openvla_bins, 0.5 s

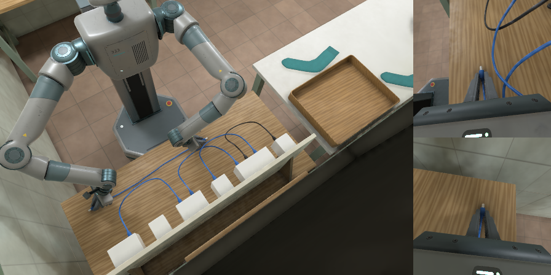R -537 331 1332, -47 61 64, -56 -77 31, 14. L -26 17 1482, 42 6 91, 56 77 -31, 14. Base. Camera 1396, 3 -39 -92

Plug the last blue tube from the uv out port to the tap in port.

130 113 96 128 128 128 0 128 115 96 129 128 126 0 128 128 128
